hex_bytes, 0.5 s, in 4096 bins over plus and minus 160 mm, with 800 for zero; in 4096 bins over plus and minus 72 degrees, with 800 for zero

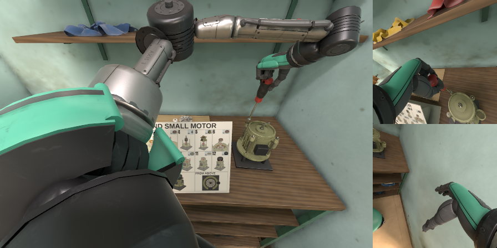R 419 100 -261, 0 100 0, 76 0 66, 96, tips 15 -12 123, 21 106 124, 4 106 125, -13 107 122, -28 104 102. L 286 193 460, 14 95 27, 48 17 -86, 14, tips 11 -27 124, 16 -66 126, 7 -45 63, -10 -43 56, -22 -42 51. Base. Head 57 39. Camera 581, 0 63 77, 100 1 0

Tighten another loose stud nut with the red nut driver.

8008008008008008000008008008008008008008008008008008008008008008007F48028457A380FA05FFF800800800800800800800800800800800800800800800800800800800800
